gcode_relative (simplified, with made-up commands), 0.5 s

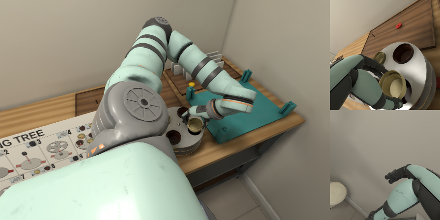R 402 -541 383, 0 0 -100, 100 0 0, 81, tips 13 -10 103, 18 89 104, 3 90 105. L 260 346 144, 0 0 -100, 67 -74 0, 52, tips 12 -7 105, 18 -72 105, 4 -71 105. Base. Head 67 48. Camera 35 72 613, 24 61 -75, 92 -39 -2

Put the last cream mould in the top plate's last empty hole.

T2 G91 G1 X-0.5 Y-2.1 Z-23.7 A-0.2 B-0.4 C0.0 S37.0
T2 M100 (thumb) 1.0 2.1 0.0
T2 M100 (middle) 0.4 -1.8 0.9
